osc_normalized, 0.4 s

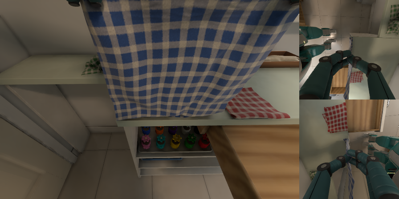R 346 -161 1050, 6 0 -100, -100 0 -6, 0, tips 0 -5 143, 12 4 145, -12 5 145. L 347 67 1049, 3 0 -100, 100 0 3, 0, tips 0 4 142, 12 -3 145, -12 -4 145. Base. Head 0 44. Camera 190 0 1045, 72 0 -69, 0 -100 0

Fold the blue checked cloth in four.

[-0.079, 0.000, -0.032, 0.000, 0.067, 0.001, 1.00, 0.000, 0.000, 0.000, 0.000, 0.000, 0.000, 0.000, 0.000, 0.000, -0.082, -0.001, -0.026, 0.011, 0.052, 0.001, 1.00, 0.000, 0.000, 0.000, 0.000, 0.000, 0.000, 0.000, 0.000, 0.000, 0.000, 0.000, 0.000, 0.000, 0.000]
